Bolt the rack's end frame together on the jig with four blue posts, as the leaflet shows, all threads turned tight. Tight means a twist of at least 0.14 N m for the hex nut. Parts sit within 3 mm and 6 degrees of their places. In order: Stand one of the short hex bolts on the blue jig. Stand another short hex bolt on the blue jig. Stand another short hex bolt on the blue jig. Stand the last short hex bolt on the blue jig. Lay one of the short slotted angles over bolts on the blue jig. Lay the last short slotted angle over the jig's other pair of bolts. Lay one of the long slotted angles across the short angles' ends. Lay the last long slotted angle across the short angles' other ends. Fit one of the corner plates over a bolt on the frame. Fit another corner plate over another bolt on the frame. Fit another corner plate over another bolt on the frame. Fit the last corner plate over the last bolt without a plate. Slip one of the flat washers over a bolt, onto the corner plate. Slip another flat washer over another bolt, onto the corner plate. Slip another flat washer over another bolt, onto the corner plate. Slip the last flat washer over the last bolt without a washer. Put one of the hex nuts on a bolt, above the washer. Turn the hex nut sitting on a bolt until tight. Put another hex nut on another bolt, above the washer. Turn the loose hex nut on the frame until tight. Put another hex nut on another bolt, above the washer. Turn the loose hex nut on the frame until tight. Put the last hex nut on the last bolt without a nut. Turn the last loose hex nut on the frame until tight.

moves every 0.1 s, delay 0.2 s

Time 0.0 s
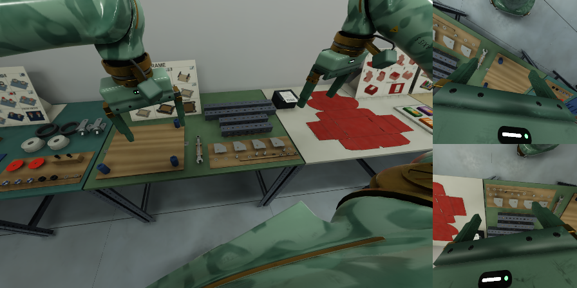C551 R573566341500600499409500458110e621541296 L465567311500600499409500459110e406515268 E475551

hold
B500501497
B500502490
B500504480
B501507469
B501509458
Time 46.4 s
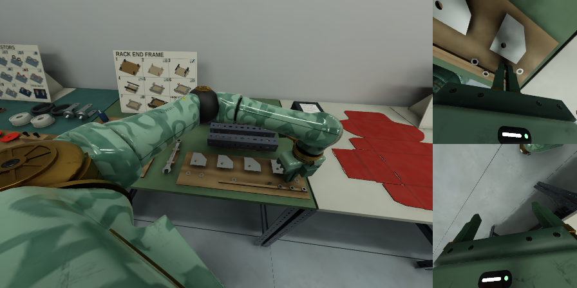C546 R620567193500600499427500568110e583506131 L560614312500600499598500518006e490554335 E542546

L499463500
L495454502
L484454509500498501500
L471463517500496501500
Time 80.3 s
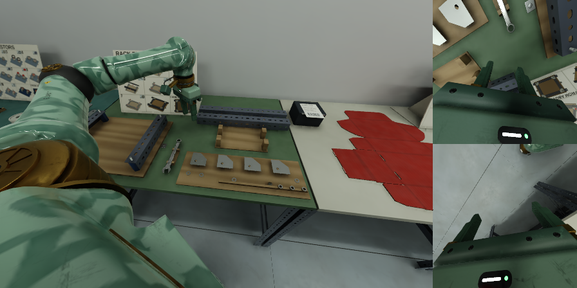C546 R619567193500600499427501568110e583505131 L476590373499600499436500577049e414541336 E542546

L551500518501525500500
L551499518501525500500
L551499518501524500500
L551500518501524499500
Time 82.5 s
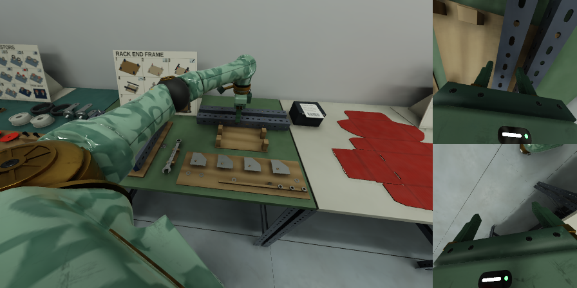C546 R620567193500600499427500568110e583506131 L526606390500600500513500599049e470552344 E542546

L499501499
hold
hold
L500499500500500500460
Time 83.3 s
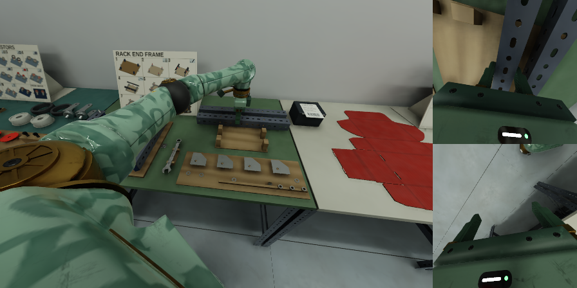C546 R620567193500600499427500568110e583506131 L526609390500600500513500599039e470553343 E542546

L500500500500500500490
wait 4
L500489499
L500478499
L500462499
L496453498
L482458492e472481505
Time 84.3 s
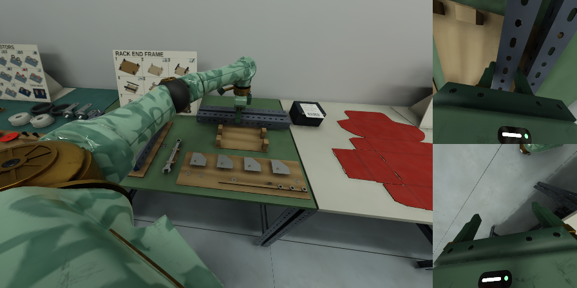C546 R619567193500600499427500568110e583505131 L526606389499600500513500599040e470551343 E542546

L466471486500500498500e449487507
L453485480e436496504
L448493478e437498499
L447497477
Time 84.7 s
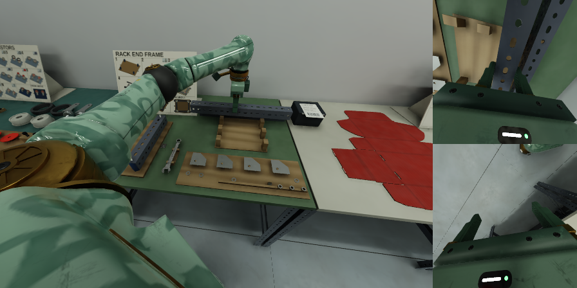C546 R619567193500600499427500568110e583505131 L519591387500600501514499599040e459544346 E542546

L447498477
L447498477
L446498476
L447498476
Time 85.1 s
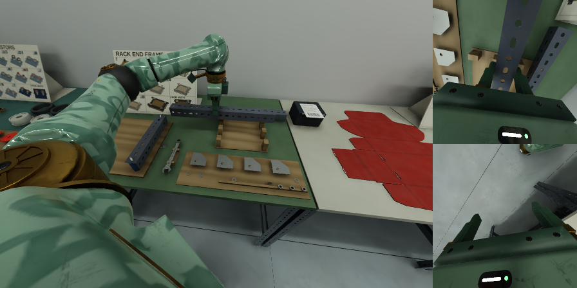C546 R620567193500600499427500568110e583506131 L498590378500600501514499599040e433544344 E542546

L446498476
L446498477
L447498477
L447498477
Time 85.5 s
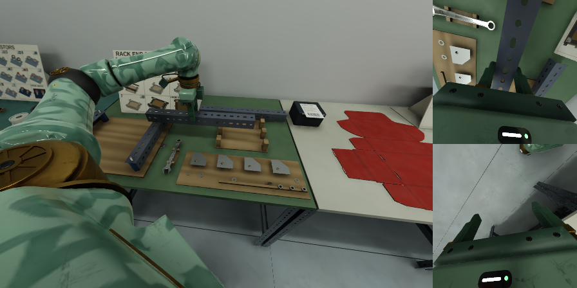C546 R620567193500600499427500568110e583506131 L475590369501600500514499599040e411543334 E542546

L446498477
L446498476e463495455
L446498476e467498453
L448498477e471498451
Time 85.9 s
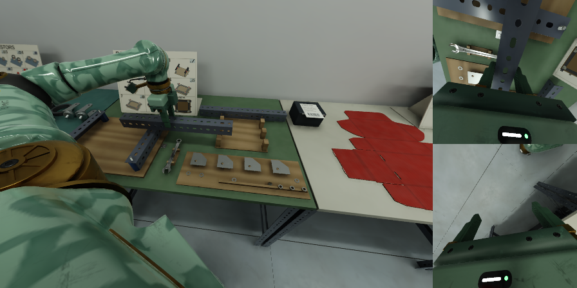C546 R620567193500600499427500568110e583506131 L454590360501600500514500599040e393541319 E542546

L447498477500500501500e475498450
L447499476e479502449
L446498476e482504447
L446499476e487506449
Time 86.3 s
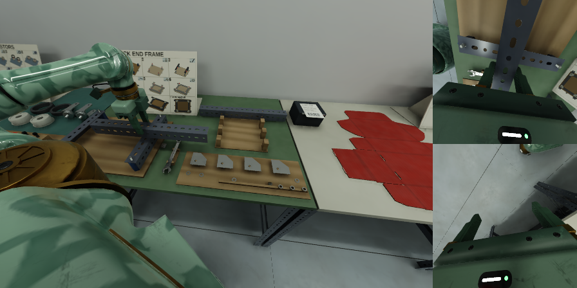C546 R619566193500600499427500568110e583505131 L432590351500600500514500599040e380540299 E542546

L446498477e491507451
L447499477e495508455
L447498477e498508458
L449499477e500509463
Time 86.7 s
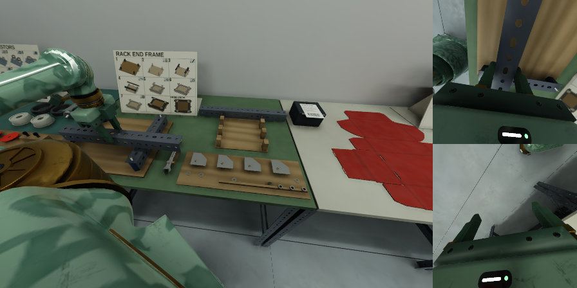C546 R620567193500600499427500568110e583506131 L410590342500600500515499599040e374543278 E542546

L454501480
L469507486
L484512492
L494508497
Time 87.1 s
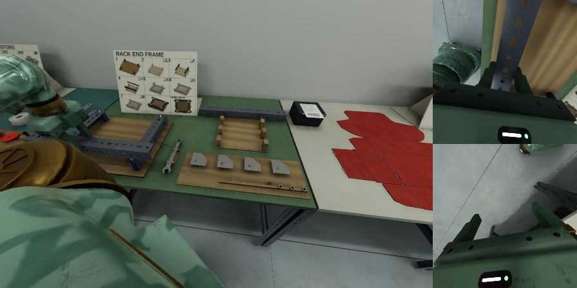C546 R620567193500600499427500568110e583506131 L389591333500600501515499599040e374547262 E542546

hold
hold
hold
hold
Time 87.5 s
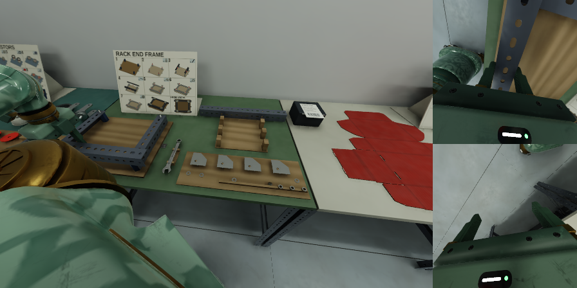C546 R620567193500600499427500568110e583506131 L385594331500600500514500599040e375550260 E542546

hold
L500498499499500499500
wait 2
L501503501500499500500
L501507502
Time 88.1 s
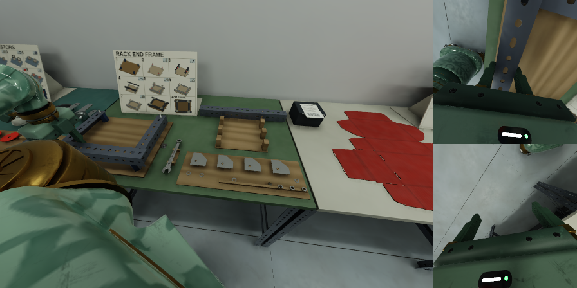C546 R620567193500600499427500568110e583506131 L385594331500600500514500599040e375550260 E542546

L501509502500499500500
L501509502e501511502
L501508502e501510502
L500506501500500499500
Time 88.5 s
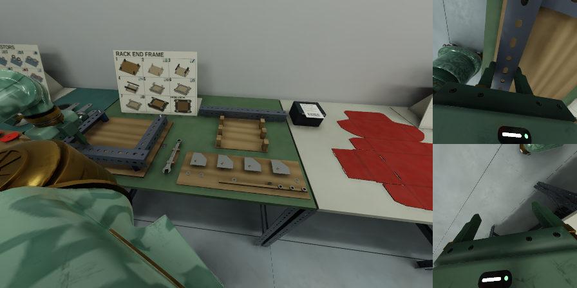C546 R620567193500600499427500568110e583506131 L385598332500600500513500599040e375552260 E542546

L500503500
hold
hold
hold
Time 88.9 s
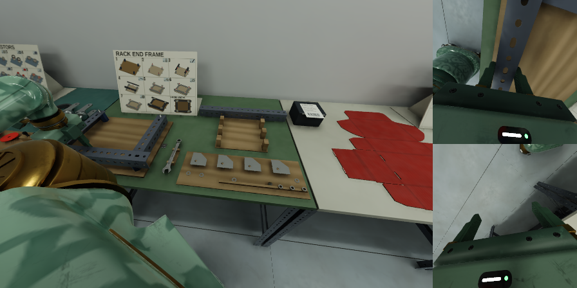C546 R620567193500600499427500568110e583505131 L385601333500600500513500599040e375555261 E542546

hold
L500499500
L499500500
L498502500
L499503499
L500503499
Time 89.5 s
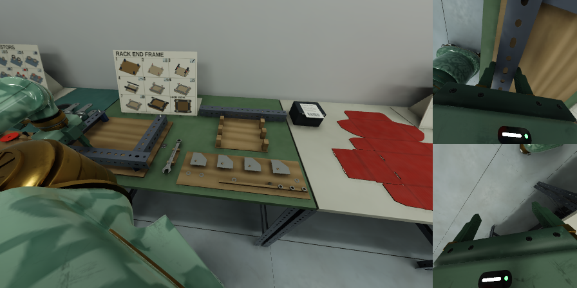C546 R620567193500600499427500568110e583505131 L385601333500600500513500599040e375555261 E542546

L501503500
L501503500
L500503500
L500503499
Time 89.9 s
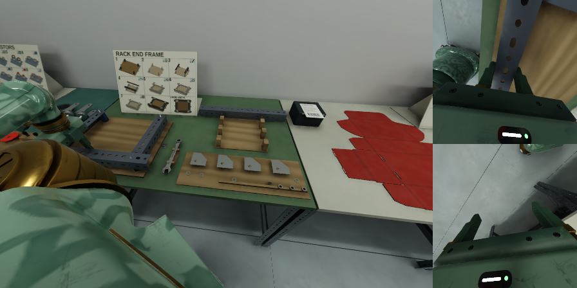C546 R620567193500600499427500568110e583505131 L385604333500600500513500599040e375557261 E542546

L500503499
hold
L500499500
L500499500
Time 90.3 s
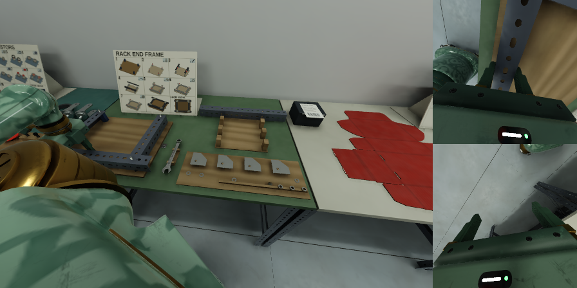C546 R620567193500600499427500568110e583505131 L385606333500600500513500599040e376558260 E542546

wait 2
L500500499500500500510
L500500499500500500508
hold
L500500500
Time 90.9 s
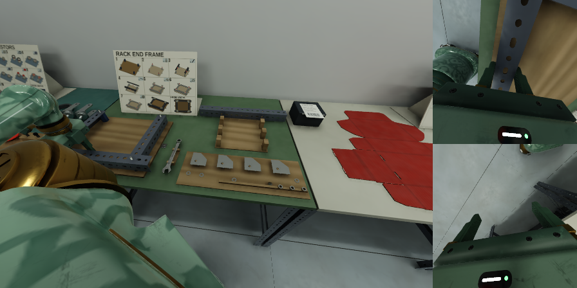C546 R620567193500600499427500568110e583506131 L385606333500600500513500599042e376558261 E542546

L500496500
L500487500e499495502
L500476500
L500468500
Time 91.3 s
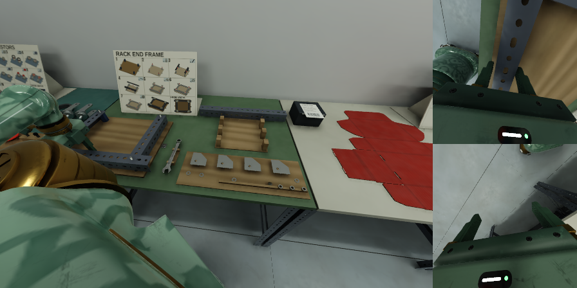C546 R620567193500600499427500568110e583506131 L385605333500600500513500599048e376558261 E542546

L500468500
L500474500
L500484500e499491501
hold
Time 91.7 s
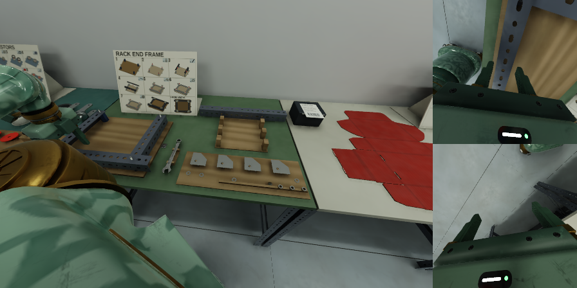C546 R620567193500600499427500568110e583505131 L385594333500600500513500599048e374549261 E542546

hold
hold
hold
B502501500
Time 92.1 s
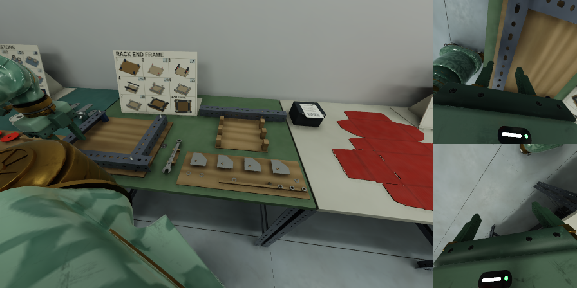C546 R620567193500600499427500568110e583506131 L385590333500600500513500599048e374547262 E542546

B508502500
B516505500
B523507500
B527508500
B528508500
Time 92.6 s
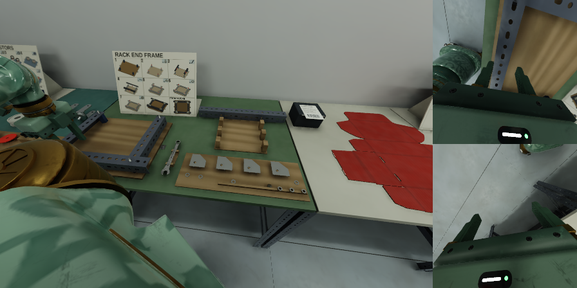C546 R620567193500600499427500568110e583506132 L385590333500600500513500599048e374548262 E542546

B526508500
B520506500
B512504500
hold
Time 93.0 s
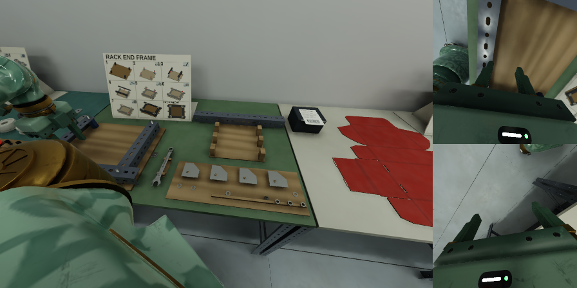C546 R620567193500600499427500568110e583506131 L385590333500600500513500599048e374547262 E542546

hold
hold
hold
L510500504
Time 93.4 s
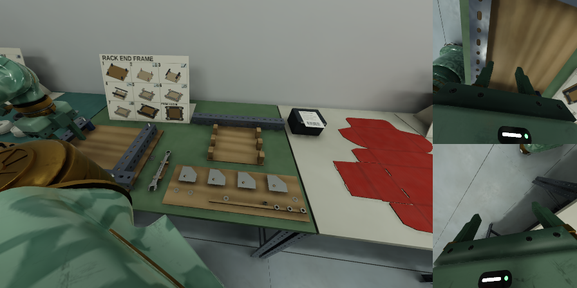C546 R620567193500600499427500568110e583506131 L385590333500600500513500599048e374547262 E542546

L521499509
L534499515e499493523
L544500520e500493532
L551500523e501491538
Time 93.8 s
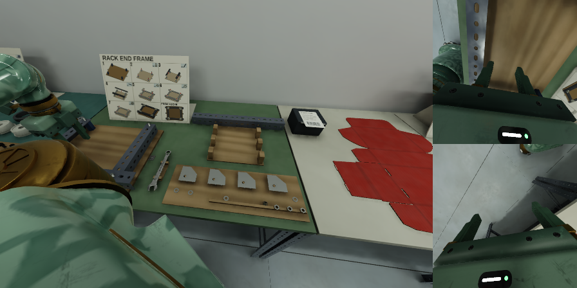C546 R620567193500600499427500568110e583506131 L389590334500600500513500599048e374546264 E542546

L553499524e504491544
L554499524e507492547
L553499524e512494550
L554499524e516494551
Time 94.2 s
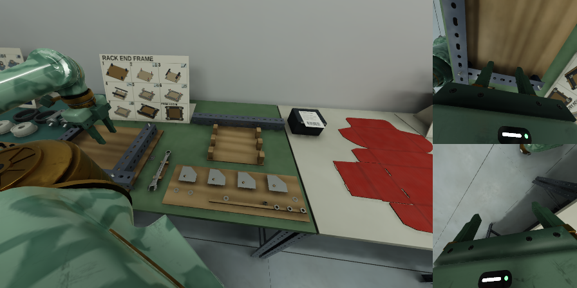C546 R620567193500600499427501568110e583506131 L409590343500600500513500599048e375542280 E542546

L553499524e520499551
L553499523
L553499523
L553500524
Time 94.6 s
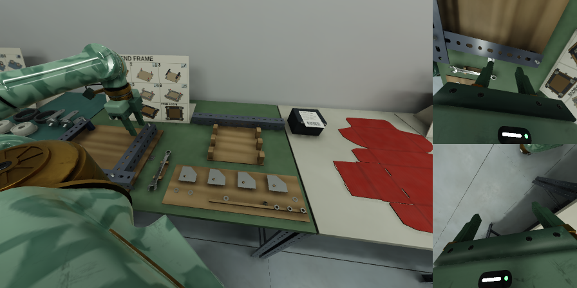C546 R620567193500600499427501568110e583506131 L432590353500600499513501599048e381540301 E542546

L554500524
L553499524
L553499524
L553499524
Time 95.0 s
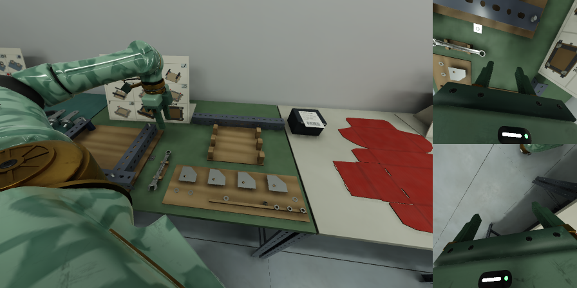C546 R620567193500600499427501568110e583506131 L454590362500600499513501599048e395541321 E542546

L554499524
L553498524e550502527
L553498524e552499523
L553498525
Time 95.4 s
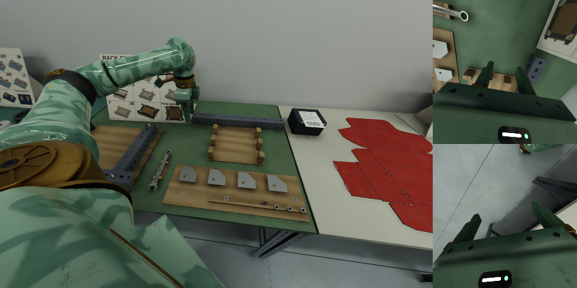C546 R620567193500600499427501568110e583506131 L477590372500600499513501599048e414544336 E542546

L553499525
L553499524
L551500524
L545508521
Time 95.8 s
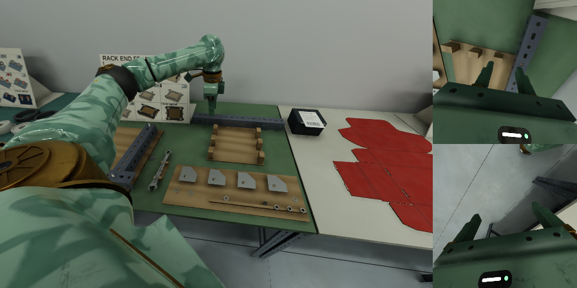C546 R620567193500600499427501568110e583506131 L499590382499600499513501599048e438544345 E542546

L536518517
L520522511
L506520505
L499511502
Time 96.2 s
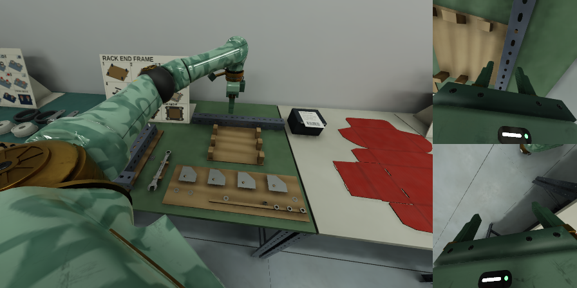C546 R620567193500600499427501568110e583506131 L519594390499600499513501599048e462546345 E542546

L498504501
hold
hold
hold
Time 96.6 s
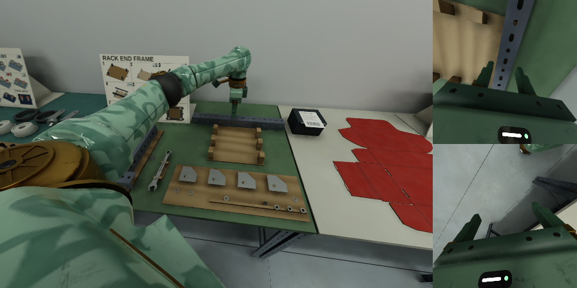C546 R620567193500600499427500568110e583506131 L521600391500600500513500599048e465549345 E542546

hold
hold
L499506500
L499514500
L499518500
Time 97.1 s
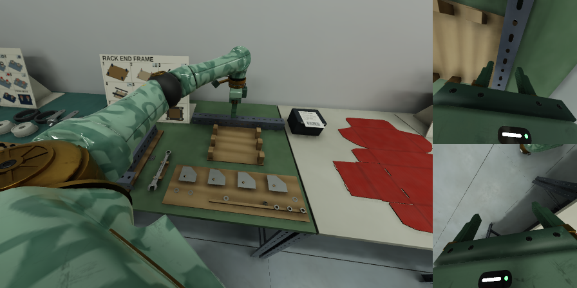C546 R620567193500600499427500568110e583506131 L521600391500600500513500599048e464549345 E542546

L499518499
L500514499
L500510499
L500505500
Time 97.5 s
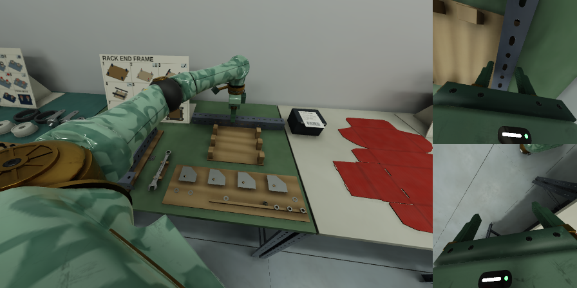C546 R620567193500600499427500568110e583506131 L520607391500600500513500599048e464552345 E542546

hold
hold
hold
L500499500500500500460
L500499500500500500460
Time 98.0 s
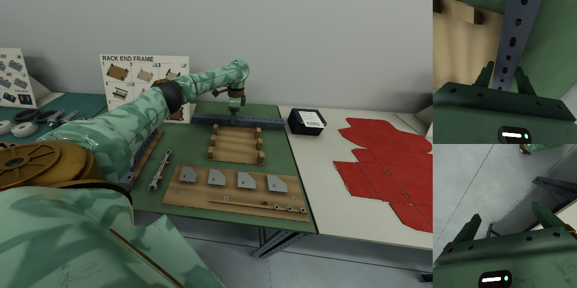C546 R620567193500600499427500568110e583506131 L520609391500600500513500599048e464553344 E542546

L499499500500500500461
hold
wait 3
L500489499
L500476499
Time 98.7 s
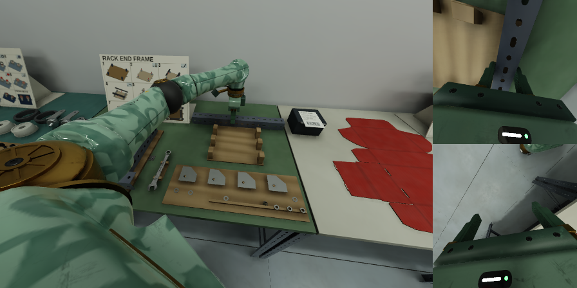C546 R620567193500600499427500568110e583506131 L520609391500600500513500599040e464553344 E542546

L500460498
L499452492
L498459476
L494474460500500499500e465488503
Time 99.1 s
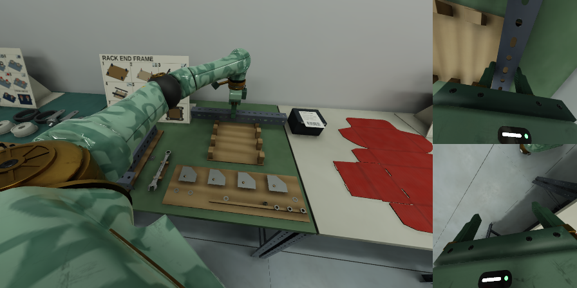C546 R620567193500600499427500568110e583506131 L520599390499600500513500599040e464550345 E542546

L480488453e453493502
L467495456e447496498
L455498464e444498494
L449498470e443498489
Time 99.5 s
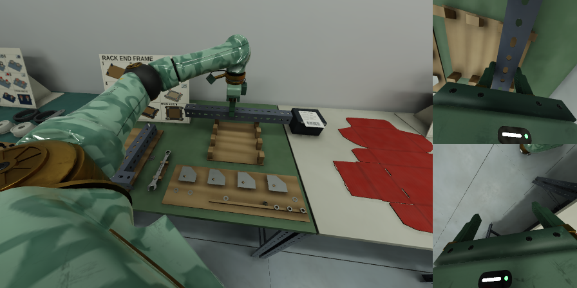C546 R619567193500600499427500568110e583506131 L514590375500600502512498599040e451544346 E542546

L446499473499499500500
L446498474499497500500
L446499473499491500500
L447498473499484500500
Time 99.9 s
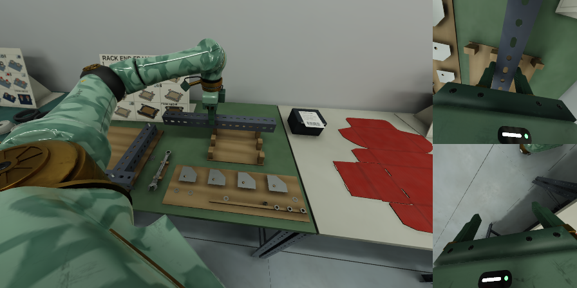C546 R620567193500600499427500568110e583506131 L494590363500600501512499599040e428544342 E542546

L448499473499475499500
L449499473499468499500
L451499474498464500500
L454498476498463500500
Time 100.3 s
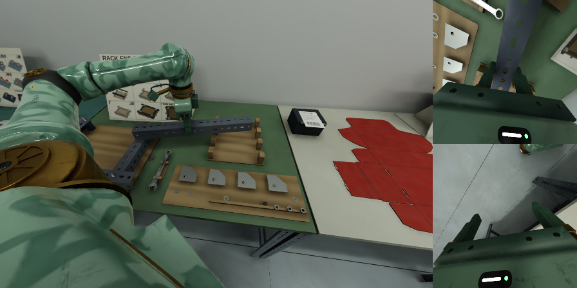C546 R620567193500600499427500568110e583506131 L472590353501600502483499599040e406542331 E542546

L458498478499462500500e467497460
L460498478500462499500e471499458
L462498480500462499500
L463498482499463499500
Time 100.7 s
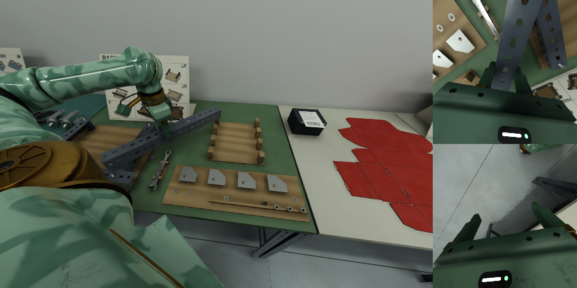C546 R620567193500600499427500568110e583505131 L453590343500600501434499575040e389540314 E542546

L465499487499463500500e482493461
L468498493500463500500e487494466
L469498500500462500500e491493472
L470498506500462499500e494492478
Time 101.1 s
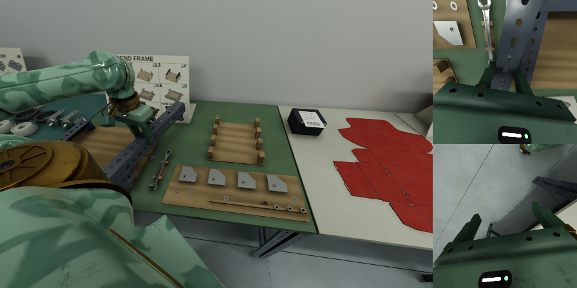C546 R620567193500600499427500568110e583506131 L438590337500600500404500529040e380539297 E542546

L472498514500463499500e497492487
L472498521500463500500e499492495
L472497527501463500500e501493501
L472497532501464500500e503494508
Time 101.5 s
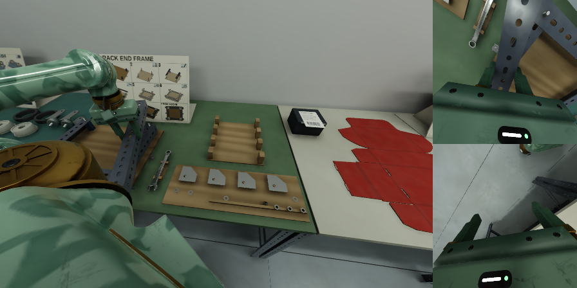C546 R620567193500600499427500568110e583505131 L426590341500600499404500473040e377535288 E542546

L471497535501464500500e504495512
L469498538501463500500e506496517
L467497542501463500500e507497519
L466497544501465501500e509500523
